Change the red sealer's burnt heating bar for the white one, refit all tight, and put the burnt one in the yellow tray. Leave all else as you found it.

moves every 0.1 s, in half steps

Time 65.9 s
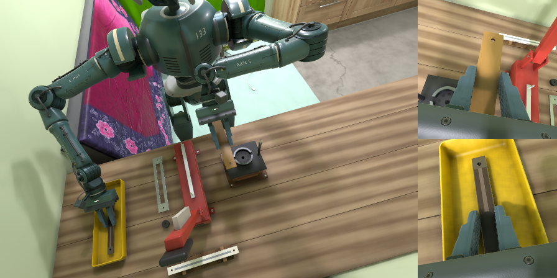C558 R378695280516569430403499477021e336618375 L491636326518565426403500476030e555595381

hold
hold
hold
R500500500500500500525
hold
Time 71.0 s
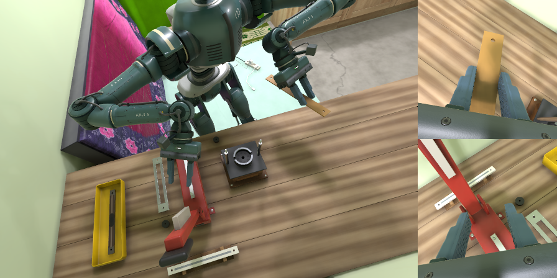C558 R459645302487565426401500517046e389612349 L563636364548565442423500436030e595595440

B500508521
B501503509
B503502511
B507506525
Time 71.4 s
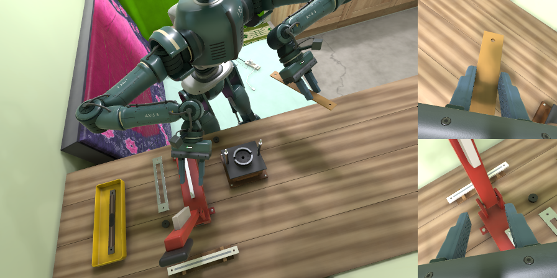C558 R467646301491566425401500513046e396612346 L568635368551565444426500433030e597595446

B512511541
B516515554
B518517563
B519519569
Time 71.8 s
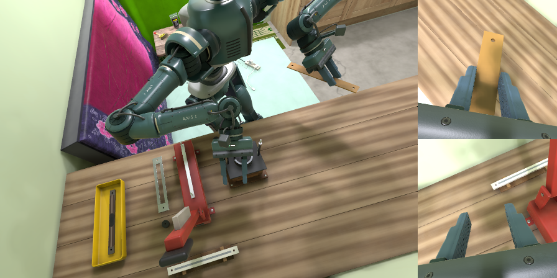C558 R503646301503566425400500495046e422612334 L591636384560565454439500421030e605595464

B519520571
B519519570
B517518565
B515515557
